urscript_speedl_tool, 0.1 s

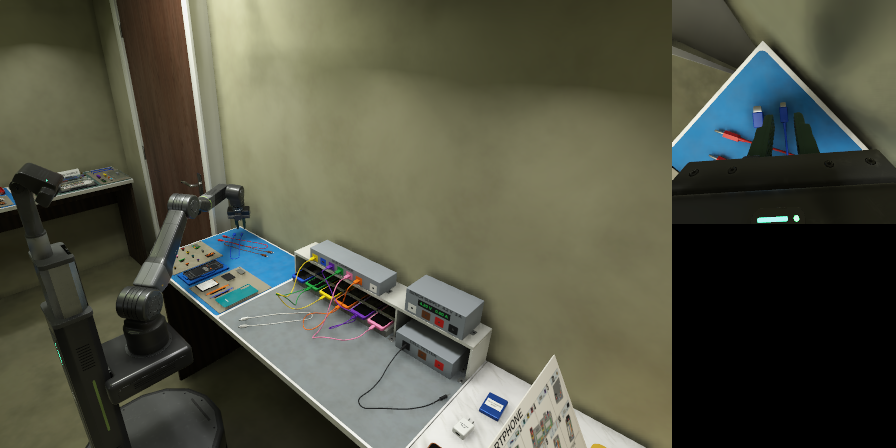R -494 960 1989, -2 96 27, 100 -1 9, 24. Base. Camera 1013, 0 43 90, 100 -1 0

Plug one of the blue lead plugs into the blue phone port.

speedl(in_tool([-0.009, 0.001, 0.041, 0.00, 0.00, 0.00]), a=5)
rq_move(200)
set_base([0.000, 0.000, 0.00])
